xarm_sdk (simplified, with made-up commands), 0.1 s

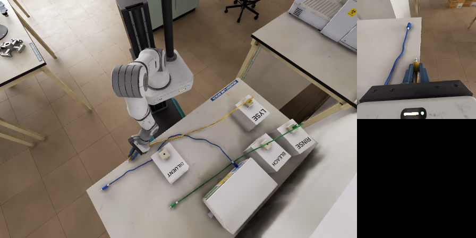R 401 -330 16, 26 -74 -63, -95 -33 0, 15. Base. Camera 689 -173 927, -38 19 -91, 45 89 0
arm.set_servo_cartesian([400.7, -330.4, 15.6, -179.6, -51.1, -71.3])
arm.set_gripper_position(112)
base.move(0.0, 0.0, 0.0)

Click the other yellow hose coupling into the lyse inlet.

arm.set_servo_cartesian([401.3, -320.0, 48.3, -181.4, -50.7, -68.8])
arm.set_gripper_position(0)
base.move(0.1, 0.0, 0.0)
